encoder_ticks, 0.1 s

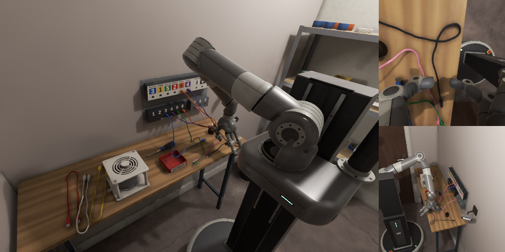R joints 74 70 -51 114 -84 -55 -74, -160 -407 874, 0 3 -100, -2 100 3, 31, tips 0 -28 158, 30 124 157, 0 26 160, -30 125 157. Torso joints 919. Base. Camera 568 162 1562, -52 -66 -55, -81 58 7
2896,2841,1470,3341,1093,1426,1211,31,0,-28,158,30,124,157,0,26,160,-30,125,157,919,0,0,2048

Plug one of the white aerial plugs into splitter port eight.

2887,2823,1457,3353,1080,1419,1219,27,0,-25,158,30,124,157,0,23,161,-30,125,157,919,0,0,2048
